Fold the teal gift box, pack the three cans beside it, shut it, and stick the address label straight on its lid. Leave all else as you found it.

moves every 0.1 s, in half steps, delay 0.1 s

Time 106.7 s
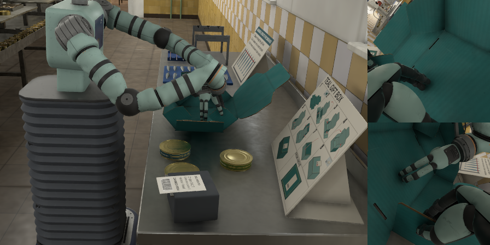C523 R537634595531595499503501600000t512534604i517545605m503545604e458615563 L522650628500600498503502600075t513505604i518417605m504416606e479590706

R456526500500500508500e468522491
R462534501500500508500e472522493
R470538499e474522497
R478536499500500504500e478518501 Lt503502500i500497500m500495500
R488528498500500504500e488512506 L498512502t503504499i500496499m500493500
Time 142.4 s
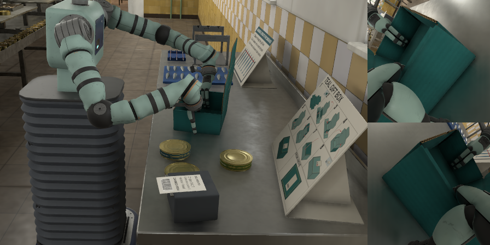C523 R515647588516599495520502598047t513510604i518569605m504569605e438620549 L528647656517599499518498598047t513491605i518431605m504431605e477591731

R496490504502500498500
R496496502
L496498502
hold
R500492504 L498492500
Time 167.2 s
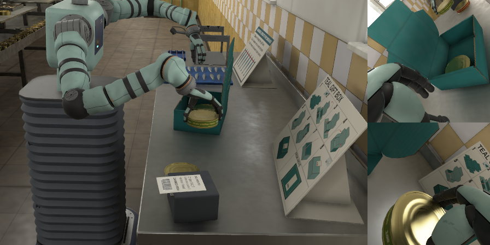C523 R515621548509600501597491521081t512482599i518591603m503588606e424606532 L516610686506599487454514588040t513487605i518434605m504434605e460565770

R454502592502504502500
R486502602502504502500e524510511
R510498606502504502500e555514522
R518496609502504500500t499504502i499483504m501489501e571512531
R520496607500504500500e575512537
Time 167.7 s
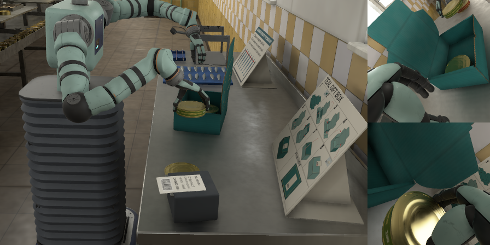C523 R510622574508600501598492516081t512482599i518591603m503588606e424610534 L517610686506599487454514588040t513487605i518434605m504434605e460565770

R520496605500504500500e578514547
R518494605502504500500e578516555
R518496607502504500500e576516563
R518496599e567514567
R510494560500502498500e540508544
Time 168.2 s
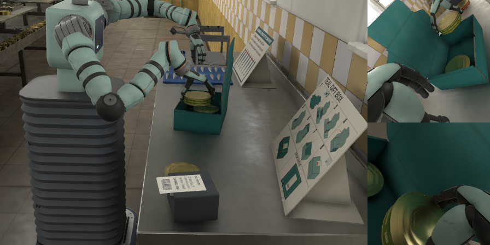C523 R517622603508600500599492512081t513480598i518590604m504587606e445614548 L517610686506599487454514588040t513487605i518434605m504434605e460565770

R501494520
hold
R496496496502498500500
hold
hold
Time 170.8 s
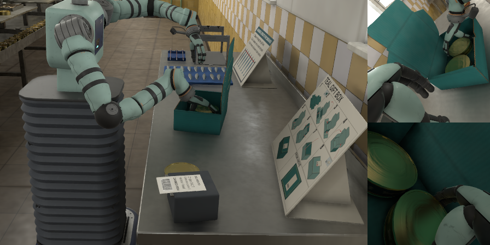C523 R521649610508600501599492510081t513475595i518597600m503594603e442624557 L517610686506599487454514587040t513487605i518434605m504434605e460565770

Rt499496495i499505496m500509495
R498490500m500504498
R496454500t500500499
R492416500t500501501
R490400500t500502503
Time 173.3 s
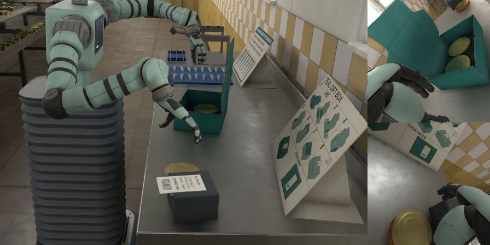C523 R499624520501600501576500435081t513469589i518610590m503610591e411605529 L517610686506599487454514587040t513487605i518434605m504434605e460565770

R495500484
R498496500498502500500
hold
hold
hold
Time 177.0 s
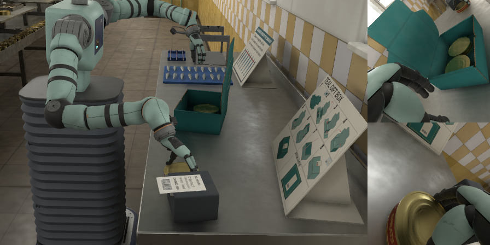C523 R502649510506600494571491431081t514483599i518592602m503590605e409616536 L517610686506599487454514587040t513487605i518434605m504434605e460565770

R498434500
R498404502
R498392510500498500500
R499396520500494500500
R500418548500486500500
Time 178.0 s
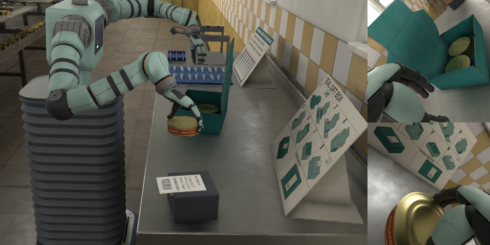C523 R504620533508600495585491449081t513482599i519590603m503589606e413606530 L517610686506599487454514588040t513487605i518434605m504434605e460565770

R506502604502470500500e528514513
R508502604502472500500e535516515
R512500605502476500500e545514518
R514498605500478500500e553512522
R516496603500478500500e559512528
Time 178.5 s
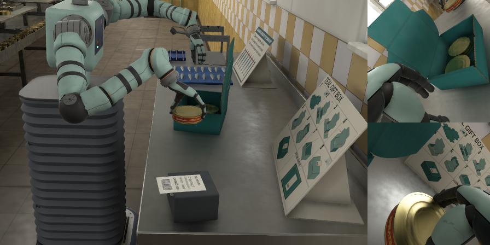C523 R507622559508600497595491470081t513481599i518590603m503588606e421610533 L517610686506599487454514588040t513487605i518434605m504434605e460565770

R518496603502480500500
R520496603502482500500
R520496601502480500500
R518496601502480500500
R518496601502482500500
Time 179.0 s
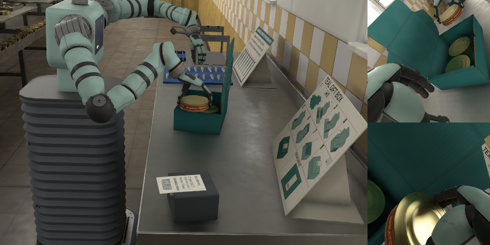C523 R513622589508600499599492490081t513481599i518590603m503588606e438613543 L517610686506599487454514588040t513487605i518434605m504434605e460565770

R518496601500480500500e558514562
R518496601500480500500
R518496601502482498500
R516496593502482498500i500486503m501488501
R510496556
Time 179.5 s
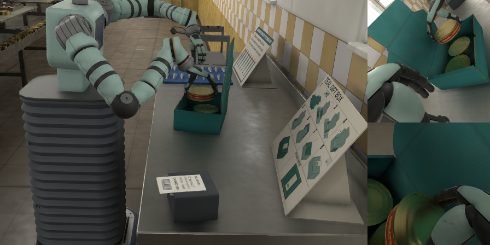C523 R519622615508600500599492506081t513481599i518590603m503588606e454616559 L517610686506599487454514587040t513487605i518434605m504434605e460565770

R501496518
hold
hold
hold
hold
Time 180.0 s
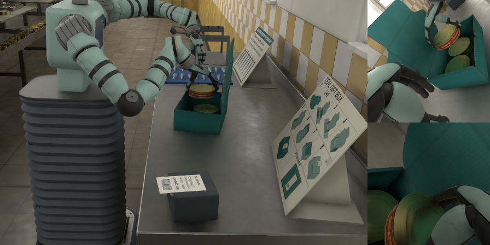C523 R520622622509600501599491510081t513481599i518589603m503588606e458616564 L517610686506599487454514588040t513487605i518434605m504434605e460565770

R506528504500498500500
R512560506
R510568506
R506562504
R502552502
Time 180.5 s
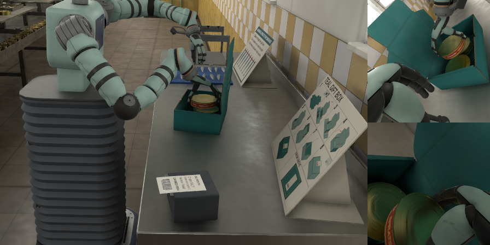C523 R523633623508600501599492511081t513481599i518589603m503588606e454619564 L517610686506599487454514587040t513487605i518434605m504434605e460565770

R498540500i499490502m501491501
R498520500t498502501i500497501m500497501
Rt500499500i500501500m500501500
Rt500499499i500501499m500501499
Rt500499499i500501499m500501499
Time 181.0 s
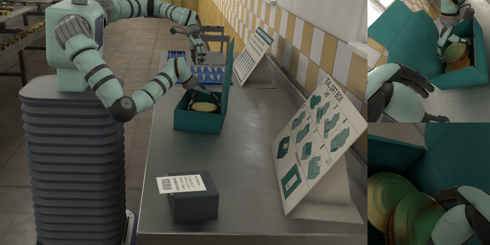C523 R523642624508600501599492511081t513479598i518592602m503590606e452622565 L516609686506599487454514587040t513487605i518434605m504434605e460565770

Rt500499499i500501499m500502499
Rt502495496i500506496m500507495
Rt498493494i499512492m500514490
Rt496494494i499511493m500512492
Rt498497495i500506497
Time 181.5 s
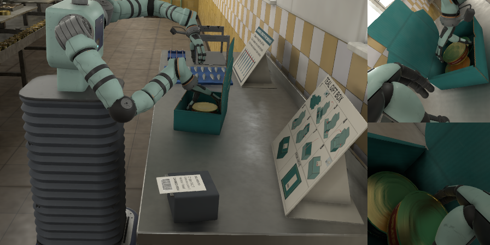C523 R523642624508600501599492511081t513472593i518601596m503601598e452622565 L517610686506599487454514587040t513487605i518434605m504434605e460565770

R496490500t499499497m500502499
R494456500t500500499
R492418502t501501502i500498502m500497502
R488404510t501503504i500497502
R487404520500500502500t501506506i500495503m500495503e549468524 L498496506500496500500
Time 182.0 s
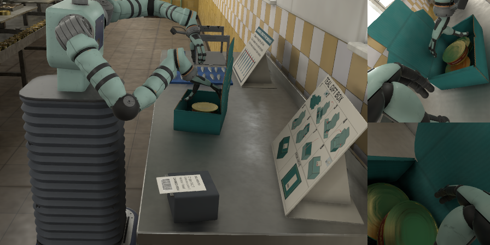C523 R522631624509600501599491511081t512471590i518603596m503603597e454620565 L517610686506599487454514587040t513487605i518434605m504434605e460565770

R489410538500500506500t500510508i500494504m500495504e559462538 L495494534494486502500
R488416554498500508500t500511508i500493505m500493505e560460556 L492494564488474502500
R486420563498498506500t500509505i500490506m500489506e558454562 L489492578488470502500
R485424567498498506500t500507503i500488505m500487504 L489492580488470504500
R485424565500498508500t500508503i500487504m500487502e558422546 L489492576486468503500
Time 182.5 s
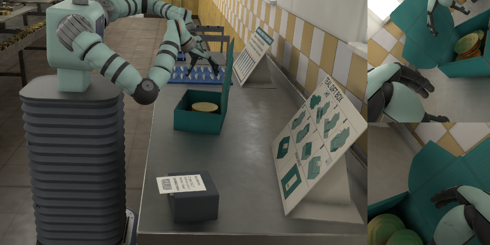C523 R519608637504600500599496512081t513484601i518592603m503592604e469610577 L516608700508598481437520575040t513487605i518434605m504434605e450563777

R488430560500500508500t500506503i500490502m500490501e555398524 L491490576486468503500
R493458532500500504500t500505502i500492500e532428507 L491492574488470504500
R496484506t500509502i500494500m500495500 L489492568490472502500
Rt500510501i500496500m500495500 L492494540494482502500
Rt500507500
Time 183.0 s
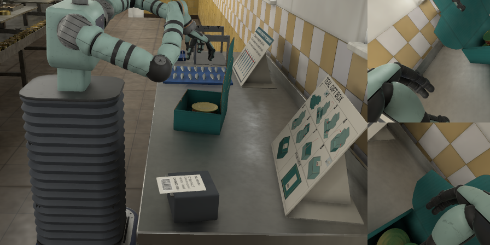C523 R518597648500600499599500512071t512495604i518577605m503579605e479592583 L514607720512595472419526552040t513487605i518434605m504434605e432557786

Rt500504500
R500498498t500501500i500498500
Rt500505501i500496501m500498500 L498496498
Rt500502500i499500500m500499500
Rt500503500i500499500
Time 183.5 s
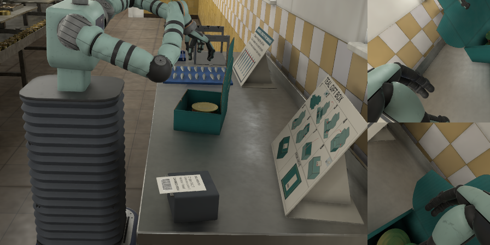C523 R518597648500600500599500512060t513502605i518574606m503575605e479592583 L514607720512595472418525551040t513487605i518434605m504434605e431557786

R496496496t500506500i500496500m500498500
R496496496t500500499i500501500m500501500
Rt500498500
Rt500497500
hold
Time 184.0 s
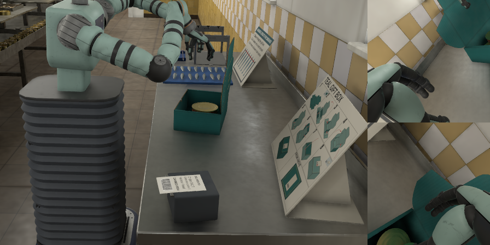C523 R518597647500600500599500512058t513504604i518574606m503575605e479592582 L514607720512595472418525551040t513487605i518434605m504434605e431557786

B500499495
B501496482
B501493464
B501491451
B502490446
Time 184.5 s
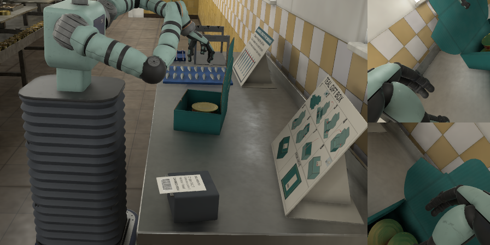C523 R517597636500600500600500505060t512503605i517575605m503576605e475592576 L519607709509595471422525557040t513487605i518434605m504434605e439557782

B502490449
B501492459
B501495476
hold
hold
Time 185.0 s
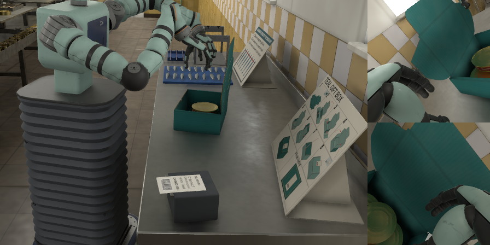C523 R513597613500600500600500490060t512503605i517575605m503576605e462592560 L526607685505595470431525568040t513487605i518434605m504434605e459557769

hold
hold
hold
hold
hold
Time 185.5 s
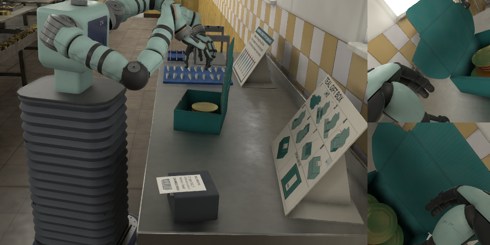C523 R514597614500600500600500490060t512503605i517575605m503576605e462592559 L526607687505595470431525568040t513487605i518434605m504434605e460557769

hold
hold
R498458500t500505500i500495500m500494500e511448484 L520492489486488511500t500499500i500501500m500501500
R498418498500502498500t500511500i500490500m500489500 L543488476473476523500m500501500
R506404498500508492500t500511500i500489500m500488500 L549488472469472527500t500495500i500503500m500502500
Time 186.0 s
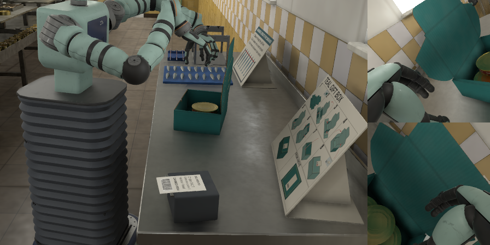C523 R513591615500600500600500490055t513505605i517572606m503573605e463587558 L529606685501593463426525562039t513487605i518435605m504435605e461558768

R518402501499512484500t500503500i500498500m500499500e514406501 L549488474469472529500t500498500i500501500
R536408499497512482500t501514498i500491499m500495499 L547488476467472529500t500496500i500503500m500502500
R554422494499512486500t500502500i500497500m500497500 L547488476467470527500t500501500i500501500m500501500
R574452489500508490500t500502500i500497500m500498500 L547488474469470527500t500501500
R589482483t501510498i500492498m500495499 L547488474469472527500t500501500
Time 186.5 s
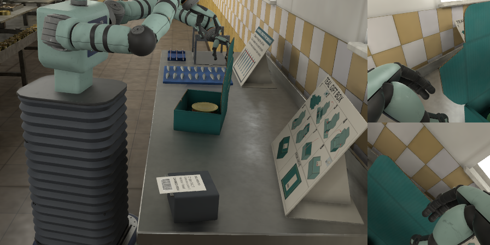C523 R525568614512599497597488480032t513518604i517561605m503563605e468564560 L543603677491576436407516533034t513484605i518437605m504437605e470563762

R585508481t500501500i500499500m500498500 L549490474469472527500
R569528483t500504500i500497500m500498500 L545490474469472525500
R536550489t499498501i500501501m500499501 L525492483481482515500
R506560496t500503500i500496500m500495500 L504494494
R494540498t500503500i500496500
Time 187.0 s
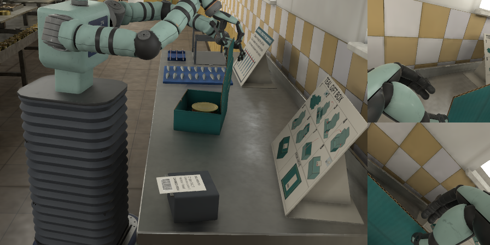C523 R543573611512599497597487479025t513522604i517558605m503560605e470569568 L554601671491558419401500511035t513485605i518437605m504437605e477567755

Rt500504500i500495500m500495500
Rt500503500i500496500m500495500
Rt500503500i500495500m500495500
Rt500503500i500495500m500495500
Rt500504500i500495500m500495500
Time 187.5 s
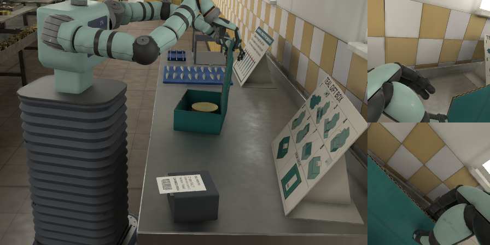C523 R542578611513599497597486480013t513526604i517551605m503552605e469573567 L553601671492557419401501511035t513485605i518437605m504437605e477566755

Rt500504500i500495500m500495500
Rt500504500i500495500m500495500
Rt499504500i500495500m500495500
Rt499504500m500495500
Rt500505498i500495498m500498499
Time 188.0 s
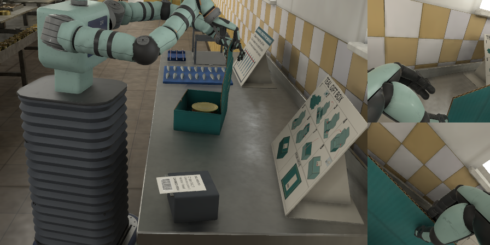C523 R542578611513599497597486480001t513531605i518544606m503545606e469573567 L553601671492558419401501511035t513485605i518437605m504437605e477566755

Rt502518492i499487494m501495496
Rt504529485i498481489m501491494
Rt505531482i498479488m501490494
Ri497478488m500490494
hold
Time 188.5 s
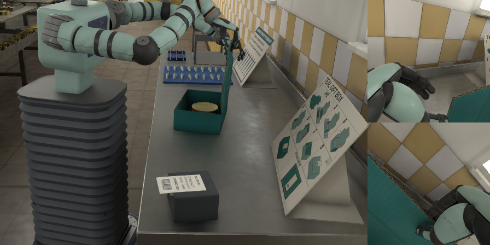C523 R542579611513599497597486480000t513534604i518543605m506543605e469573567 L553601671492558419401501511035t513485605i518437605m504437605e477566755

Rm498489494
hold
hold
hold
L496494496
R496496496 L494494494
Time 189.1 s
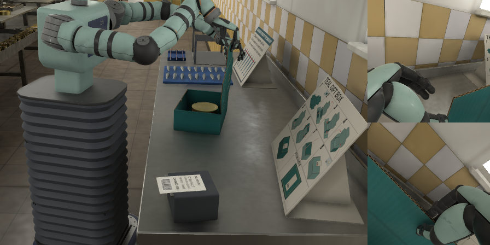C523 R542579611513599497597486480000t513533604i518542605m501543605e469573567 L553601671492557419401501511035t513485605i518437605m504437605e477566755

hold
hold
R474498501493500470500
R450502504486500437500
R444508506485500427500
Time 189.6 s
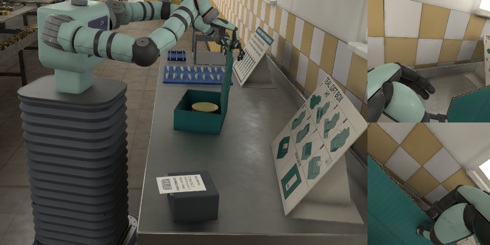C523 R542579611517599496596483480000t513533604i518542605m501543605e468576564 L553601670492557419401501511035t513485605i518437605m504437605e477566755

R450514506487500425500 L496496496
R460520506487500429500
R470526505487500433500e473538473
R482530501488500438500e479526479
R490532500488500444500i497477487e482524487
